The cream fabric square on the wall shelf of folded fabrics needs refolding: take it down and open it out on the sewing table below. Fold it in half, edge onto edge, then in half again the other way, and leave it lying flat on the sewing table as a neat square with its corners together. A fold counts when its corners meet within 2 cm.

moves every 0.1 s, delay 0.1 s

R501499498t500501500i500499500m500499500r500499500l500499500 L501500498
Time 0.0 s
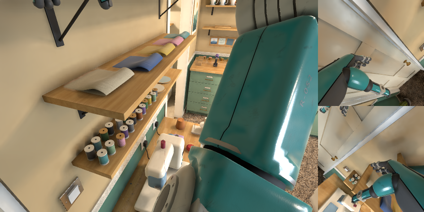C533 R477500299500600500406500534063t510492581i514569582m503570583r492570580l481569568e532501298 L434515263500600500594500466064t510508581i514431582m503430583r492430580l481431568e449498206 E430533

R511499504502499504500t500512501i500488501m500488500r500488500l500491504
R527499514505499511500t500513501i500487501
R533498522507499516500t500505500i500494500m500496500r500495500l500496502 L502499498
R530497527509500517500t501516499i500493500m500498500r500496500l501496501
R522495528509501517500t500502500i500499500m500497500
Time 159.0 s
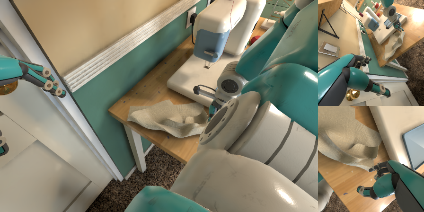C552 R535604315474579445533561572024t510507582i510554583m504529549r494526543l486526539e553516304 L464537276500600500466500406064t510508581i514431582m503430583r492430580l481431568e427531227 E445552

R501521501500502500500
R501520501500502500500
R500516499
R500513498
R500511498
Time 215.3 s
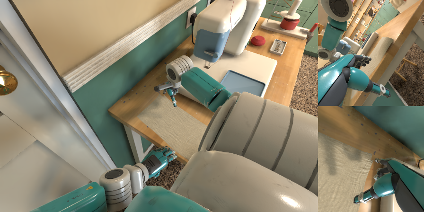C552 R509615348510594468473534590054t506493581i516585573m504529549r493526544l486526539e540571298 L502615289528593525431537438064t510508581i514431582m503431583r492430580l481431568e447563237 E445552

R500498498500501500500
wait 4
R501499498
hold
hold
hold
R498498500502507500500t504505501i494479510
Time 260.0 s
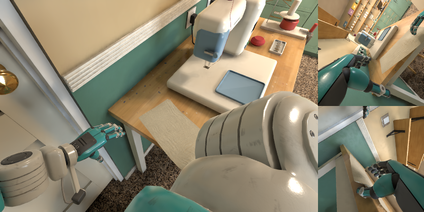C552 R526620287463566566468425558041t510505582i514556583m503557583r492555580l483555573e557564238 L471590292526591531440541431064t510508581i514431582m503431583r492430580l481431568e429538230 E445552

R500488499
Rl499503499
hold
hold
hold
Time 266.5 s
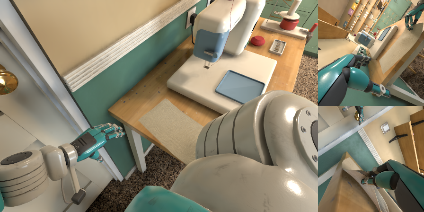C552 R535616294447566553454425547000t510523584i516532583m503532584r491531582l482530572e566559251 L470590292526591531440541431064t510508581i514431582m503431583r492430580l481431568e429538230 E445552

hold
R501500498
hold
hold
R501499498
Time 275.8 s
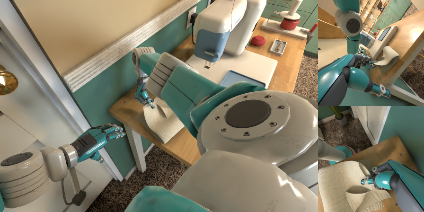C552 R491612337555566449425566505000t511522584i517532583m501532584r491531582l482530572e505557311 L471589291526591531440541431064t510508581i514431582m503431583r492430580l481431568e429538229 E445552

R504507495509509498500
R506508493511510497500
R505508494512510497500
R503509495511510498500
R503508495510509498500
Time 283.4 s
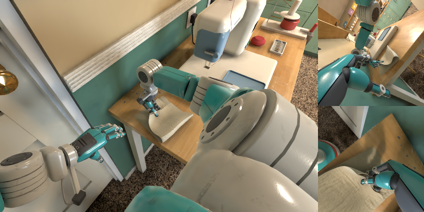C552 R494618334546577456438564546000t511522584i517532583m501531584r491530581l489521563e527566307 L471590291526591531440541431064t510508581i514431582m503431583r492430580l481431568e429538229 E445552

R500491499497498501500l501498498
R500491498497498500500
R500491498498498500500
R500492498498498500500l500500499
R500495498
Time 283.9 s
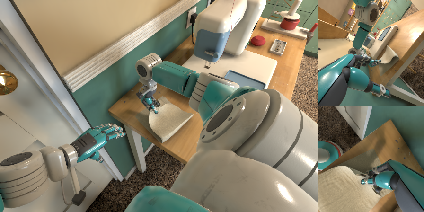C552 R494615334547575454436565540000t511522584i517532583m501531584r491530581l490519561e527565308 L471589291526591531440541431064t510508581i514431582m503431583r492430580l481431568e429538229 E445552

Rl500500499
Rl500500499
Rl500500499
Rl500499498
R501497498
R501491498501500501500
R500486498l500500499
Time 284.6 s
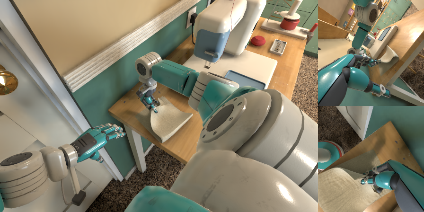C552 R494613334548575454435566539000t511522584i517532583m501531584r491530581l490519558e527564308 L471589291526591531440541431064t510508581i514431582m503431583r492430580l481431568e429538229 E445552

R500485498l500500499
R500486499l500500499
R498488501501500501500l500500498
R496490502
R494493504l500500498
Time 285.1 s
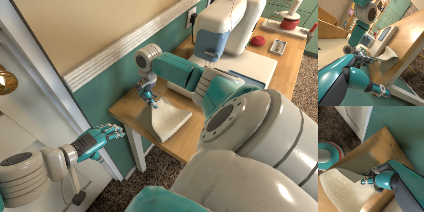C552 R493607335547576454434564540000t511522584i517532583m501531584r491530581l489518556e528562309 L471590291526591531440541431064t510508581i514431582m503431583r492430580l481431568e429538229 E445552

R492495505l500500498
R492495505
R493496504l500500498
Rl500500498
hold
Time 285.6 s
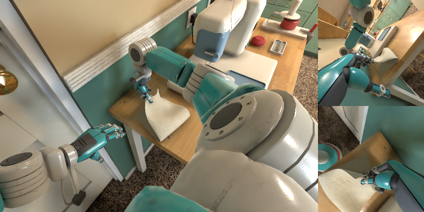C552 R489604338547576455434564540000t511522584i517532583m501531584r491530581l489518553e523561310 L471590291526591531440541431064t510508581i514431582m503431583r492430580l481431568e429538229 E445552

Rl500500498
Rl500500498
Rl500500498
Rl500500498
Rl500500498
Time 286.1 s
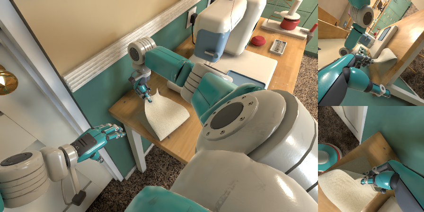C552 R489604338547576455434564540000t511522584i517532583m501531584r491530581l489518550e523561310 L471589291526591531440541431064t510508581i514431582m503431583r492430580l481431568e429538229 E445552

Rl500500498
Rl500500498
hold
Rl500500498
hold
Rl500501499
Rl500501499
R502494496501500501500l500501499
R506488493503500503500l500500498
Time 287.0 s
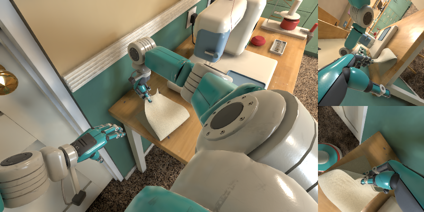C552 R489604338546576455434564540000t511522584i517532583m501531584r491530581l489519545e523561310 L471590291526591531440541431064t510508581i514431582m503431583r492430580l481431568e429538229 E445552

R508484491505500505500l500500498
R509482490505500506500
R509482490505500506500l500501499
R510483490506500505500
R510485489506500506500
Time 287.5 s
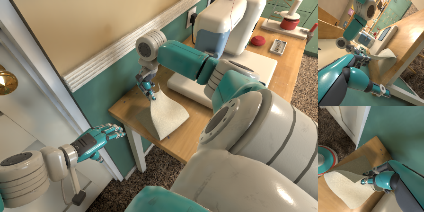C552 R493596334539584462429554545000t511522584i517532583m501531584r491530581l489520542e534559310 L471589291526591531440541431064t510508581i514431582m503431583r492430580l481431568e429538229 E445552

R512486488506500507500l499501499e527482496
R513487487507500507500e527482494
R512487486507500507500l499501499
R510490489505500505500l500501498
hold
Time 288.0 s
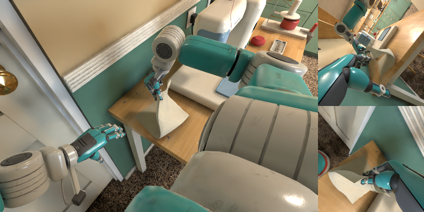C552 R498590329528592472423539550000t511522584i517532583m501531584r491530581l488521541e548552306 L471590291526591531440541431064t510508581i514431582m503431583r492430580l481431568e429538229 E445552

hold
Rl499501499
hold
Rl499501499
Rl500501499
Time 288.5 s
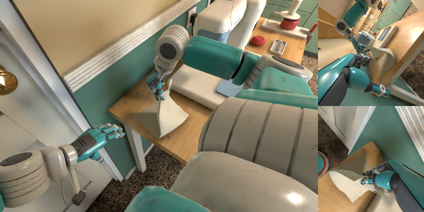C552 R499589329528592473423538551000t511522584i517532583m501531584r491530581l487522539e550553305 L471590291526591531440541431064t510508581i514431582m503431583r492430580l481431568e429538229 E445552

R502499498l500501499
Rl500501499
Rl500501499
hold
Rl499501499
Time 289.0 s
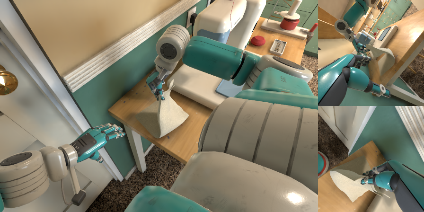C552 R499589329528592473423538551000t511522584i517532583m501531584r491530581l487524537e550553304 L471590291526591531440541431064t510508581i514431582m503431583r492430580l481431568e429538229 E445552

hold
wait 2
R496505502498500498500
R491510506495500496500
R491511509495500494500
R492511510495501494500
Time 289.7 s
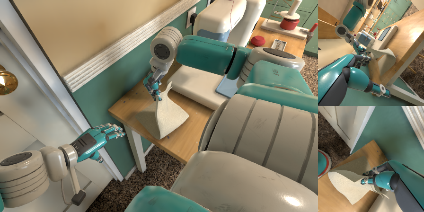C552 R496592331531590469424543549000t511522584i517532583m501531584r491530581l486525536e547550308 L471590291526591531440541431064t510508581i514431582m503431583r492430580l481431568e429538229 E445552

R491512508494500494500
R490513506494499494500
R491513505496499495500
R493513505497500496500
R495514504497500496500
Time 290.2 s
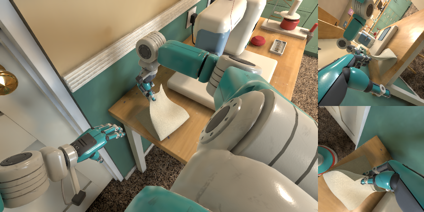C552 R492599335541583461429555544000t511522584i517532583m501531584r491530581l486525536e535557311 L471590291526591531440541431064t510508581i514431582m503431583r492430580l481431568e429538229 E445552

R496514503497500496500
R496514502497500497500
R496515502496500497500
R496515503497500497500
R496513503497500497500
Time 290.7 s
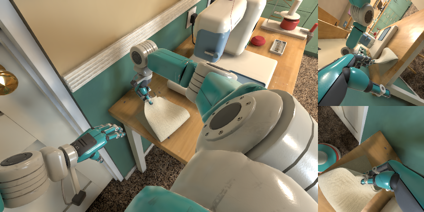C552 R490607338546577455433563540000t511522584i517532583m501531584r491530581l486525536e525561311 L471590291526591531440541431064t510508581i514431582m503431583r492430580l481431568e429538229 E445552

R498508501
R500502499500500499500
hold
hold
hold
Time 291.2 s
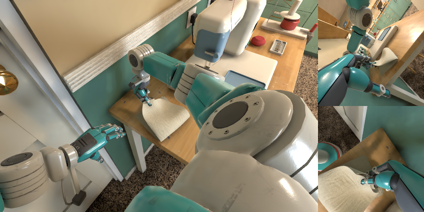C552 R489610339548575454435565539000t511522584i517532583m501531584r491530581l486525536e519561310 L471590291526591531440541431064t510508581i514431582m503431583r492430580l481431568e429538229 E445552

hold
hold
R500498497
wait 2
R501499498
hold
R502495497502502501500
R505486494506504502500
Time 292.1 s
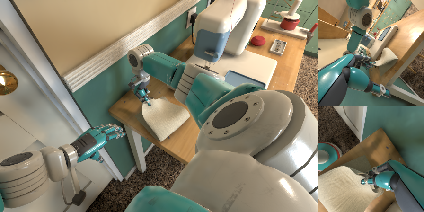C552 R489610339548575454435565539000t511522584i517532583m501531584r491530581l486525536e519561310 L471590291526591531440541431064t510508581i514431582m503431583r492430580l481431568e429538229 E445552

R507480492508506502500
R508478491509506503500
R507478491509506503500
R507479491509507503500
R509481490509507504500
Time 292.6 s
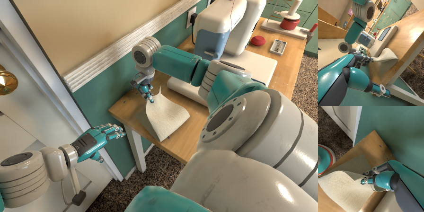C552 R491602336541582460436557552000t511522584i517532583m501531584r491530581l486525536e533559310 L471590291526591531440541431064t510508581i514431582m503431583r492430580l481431568e429538229 E445552

R511483489509506504500
R512485489509506504500e524473500
R511488490507505504500e520471500
R510490490506504504500e516476498
R509490488506504505500e516496491
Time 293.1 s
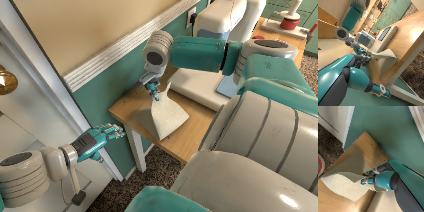C552 R496593332530591470440542568000t511522584i517532583m501531584r491530581l486525536e546546310 L471589291526591531440541431064t510508581i514431582m503431583r492430580l481431568e429538229 E445552

R511488486507505505500e518513484
R511490491506504503500e515515485
R507494496503502501500
hold
hold
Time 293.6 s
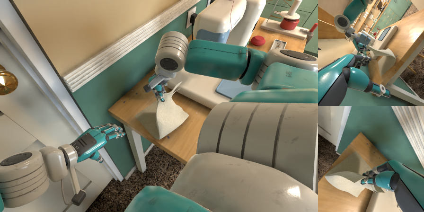C552 R499589328523595478442531575000t511522584i517532583m501531584r491530581l486525536e553549304 L471589291526591531440541431064t510508581i514431582m503431583r492430580l481431568e429538229 E445552

hold
hold
hold
hold
hold
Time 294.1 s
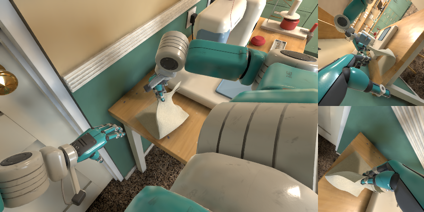C552 R499589328523595477442532575000t511522584i517532583m501531584r491530581l486525536e553549304 L471590291526591531440541431064t510508581i514431582m503431583r492430580l481431568e429538229 E445552

hold
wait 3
R496506502499501499500
R492514505498501497500
R492516507498501496500e482479518
R494515508498502497500e483498511
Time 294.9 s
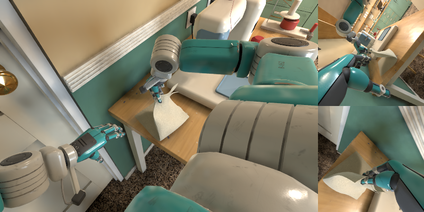C552 R497593330525594475444535575000t511522584i517532583m501531584r491530581l486525536e550545307 L471590291526591531440541431064t510508581i514431582m503431583r492430580l481431568e429538229 E445552

R494515507498502497500e485520503
R493516505497501496500
R492515504497500496500
R492515504498500497500
R494514504498500497500
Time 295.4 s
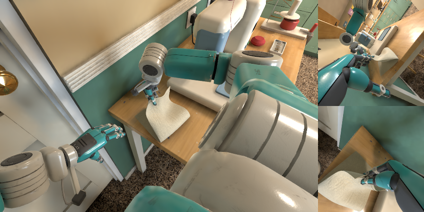C552 R493601334530591470448542574000t511522584i517532583m501531584r491530581l486525536e542553310 L471590291526591531440541431064t510508581i514431582m503431583r492430580l481431568e429538229 E445552

R495514503497500497500
R495514503497500497500
R495513504498500498500
R495513504498500498500
R495513504498500498500
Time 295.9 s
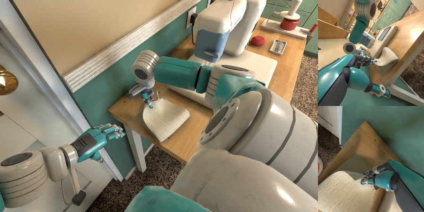C552 R490609337535587466450548572000t511522584i517532583m501531584r491530581l486525536e534560309 L471590291526591531440541431064t510508581i514431582m503431583r492430580l481431568e429538229 E445552

R497508502499500498500
hold
hold
hold
hold
R501499499
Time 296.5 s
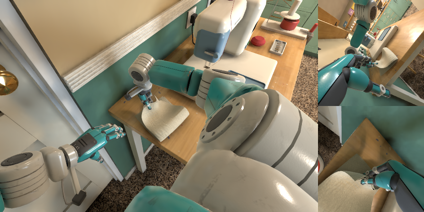C552 R489612338537586465451550572000t511522584i517532583m501531584r491530581l486525536e530563309 L471590291526591531440541431064t510508581i514431582m503431583r492430580l481431568e429538229 E445552

hold
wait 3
R502494497501500501500 L505499499506503504500t500495501i500504501m500505500r500505500l500503502
R504490496501499502500 L510499500512506508500t500493501i500508501r500510500l500508504
R505488495501499503500 L512499501515507510500t500494501m500505500r500505500l500504502
R504487494502500502500 L512499501515507510500t500495500i500505500m500505500r500505500l500504502
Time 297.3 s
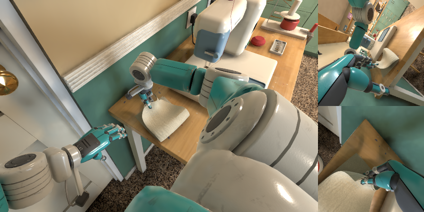C552 R490610338536587465450549572000t511522584i517532583m501531584r491530581l486525536e532561309 L473590292523590537435543437059t510504582i514435583m503434583r492435580l481435569e429540228 E445552

R504487494502500502500 L511499501514507509500t500499500i499500500m500501500
R504487494502499502500 L511499501514507509500t500485500i500507500m500504500
R504487495501499502500 L511499501515507510500t500498500i500501500
R504487495501499502500 L512499501515507510500t501482498i500510500m500506500
R505488495502499502500 L512499501514507510500t500505499i500498500m500501500
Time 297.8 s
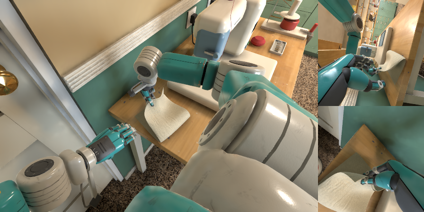C552 R491605336533589468448545572000t511522584i517532583m501531584r491530581l486525536e537557309 L478589294515582556422544456043t510494583i514442583m503439583r492440580l481439571e430548227 E445552

R505488494502499503500 L511499501514507510500
R505488494502500503500 L511499501515507510500
R505489493502500502500 L511500501515507509500
R506490493502499502500 L511500501514507509500t500502500
R506490493502499503500 L511500501514507510500
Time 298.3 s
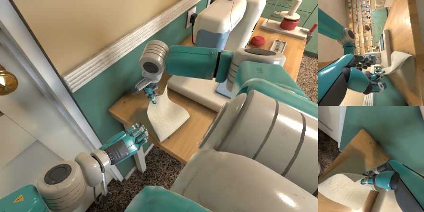C552 R493599334529591471445540573000t511522584i517532583m501531584r491530581l486525536e543551310 L483589295509566574410537478046t510497582i514441583m503441583r492440580l481439571e433555227 E445552

R507489494502499503500e508473503 L511500501514507510500
R506490493502499503500e504463505 L511500501514507510500
R505490492503499503500e497453506 L511499501515507510500
R507490491e490449504 L510499501515507510500
R507490491502499502500e491460500 L510500501514507509500
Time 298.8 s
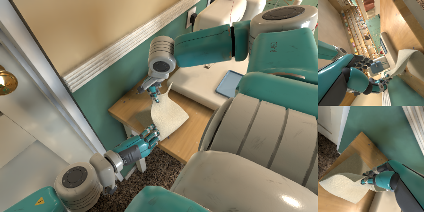C552 R496594331525594476441534574000t511522584i517532583m501531584r491530581l486525536e545533312 L489588297510544589402521500047t510498582i514441583m503441583r492440580l481439571e436560228 E445552

R507490492502499503500 L510500502514507509500
R507491493502499503500 L511500502514507510500
R507491493502500503500 L510499502513507509500
R505494495 L506499501508504506500
L502500499
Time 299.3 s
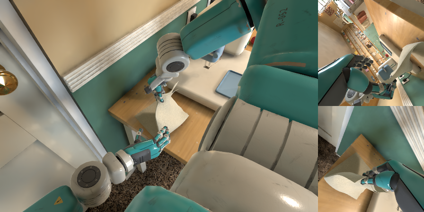C552 R499589328521596480439529574000t511522584i517532583m501531584r491530581l486525536e544517310 L495588299516523596401502516047t510498582i514441583m503441583r492440580l481439571e440565229 E445552

hold
hold
hold
hold
hold
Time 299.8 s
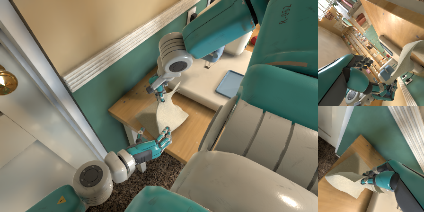C552 R499589327520596480439528574000t511522584i517532583m501531584r491530581l486525536e544516309 L495588299517521596401500517047t510498582i514441583m503441583r492440580l481439571e441566229 E445552

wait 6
L502502508t500495500i500504500m500504500r500505500l501505501
L502505518498500500500
L503506523497501500500i500504500
L503506523t501487499i500505500m500504500
L503506520498500500500t500499500i500500499m499500500
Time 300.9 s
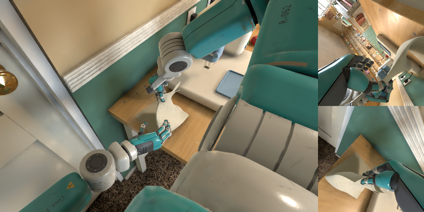C552 R499589327520596480439528574000t511522584i517532583m501531584r491530581l486525536e544516309 L496590306517523596402500518039t510494582i514445583m503445583r492444580l482444572e445566233 E445552

L502505518i500499500m499500500
L502504515499500501500m500499500
L502503512
L502502510
L502502509
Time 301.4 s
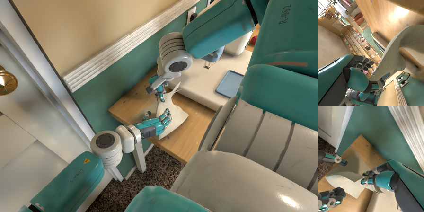C552 R499589327520596480439528574000t511522584i517532583m501531584r491530581l486525536e544516309 L497593316517526595402500518037t510492582i514445583m503445583r492445580l482444572e455566240 E445552

L501501505
hold
hold
hold
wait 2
L501498497
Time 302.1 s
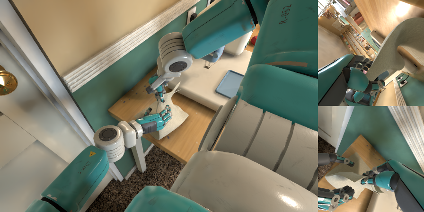C552 R499589327520596480439528574000t511522584i517532583m501531584r491530581l486525536e544516309 L497594319517526595402500518038t510492582i514445583m503445583r492445580l482444572e458566242 E445552

hold
hold
hold
Lt500495500i500505500m500505500r500505500l500504500
hold
Lt500495500m500505500r500505500l499504500
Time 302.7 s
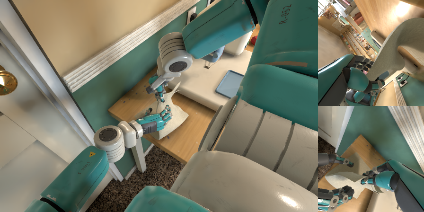C552 R499589327520596480439528574000t511522584i517532583m501531584r491530581l486525536e544516309 L498594319517526595402500518033t510490582i514448583m503448583r492447580l482446572e458566242 E445552

Lt500496500i500506500m500505500r500505500l499504500
Lt500496500i500506500m500505500r500505500l500504500
Lt500496500i500506500m500505500r500505500l500504500
Lt500496500i500506500m500505500r500505500l500504500
Lt500496500i500506500m500505500r500505500l500505500
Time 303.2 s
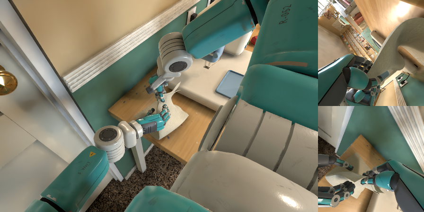C552 R499589327520596480439528574000t511522584i517532583m501531584r491530581l486525536e544516309 L498594319517526595402500518019t510484582i514456583m503456583r492455580l482452572e458566242 E445552

Lt500496500i500507500m500505500r500505500l500505500
Lt500496500i500507500m500505500r500505500l500506500
Lt500496500i500507499m500505500r500505500l500506500
Lt500496500i500507498m500505500r500505500l500506500
Lt500495500i500507498m500505500r500506500l500506500
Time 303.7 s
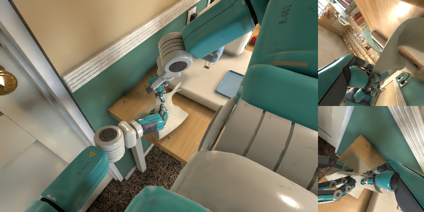C552 R499589327520596480439528574000t511522584i517532583m501531584r491530581l486525536e544516309 L498594319517526595402500518004t510479582i514465583m503463583r492463581l481461572e458566242 E445552

Lt500495500m500505500r500506500l501506500
Lt500494500m500505500r500506500l501506500
Lt500492499m500505499
Lt500491497i499505498m500503498r500503499
Lt501484494i498509496m500505497
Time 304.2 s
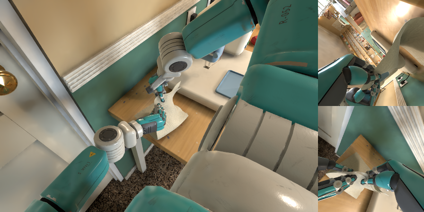C552 R499589327520596480439528574000t511522584i517532583m501531584r491530581l486525536e544516309 L498594319517526595402500518001t510478584i515467583m503468584r491470581l482469573e458566242 E445552

Lt502479492i498512495m501506497
Lt502479492m501506497
L500498497
hold
hold
L500499497
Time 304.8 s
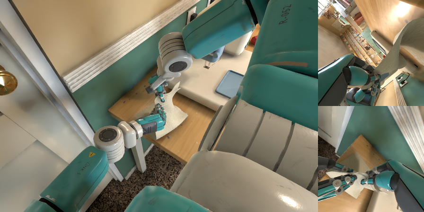C552 R499589327520596480439528574000t511522584i517532583m501531584r491531581l486525536e544516309 L498594318517526595402500518000t509478583i513468582m503468584r491469581l482470573e458566242 E445552

hold
hold
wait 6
Rt500510497i497505500m501509498r501511499l502497515
R501500498t499492496i495520499m502521497r501522497l498513533
R501501498t499488494i495523497m503521496r502522496l495523532
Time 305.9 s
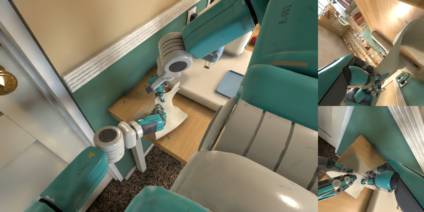C552 R499589327520596480439528574001t510524584i515535583m502536583r491537581l488521545e544516309 L498594318517526595402500518000t509478583i513468582m503468584r491469581l482470573e458566242 E445552

Rt499486497i497516497m502512499r501512498l495524518
R501500498t500494500i500503500m500501501r500501501
R501500498t500499503i501497502r499497502l499507501
Rt500501502m499497501r499497501l499505500
R501501498i501498500
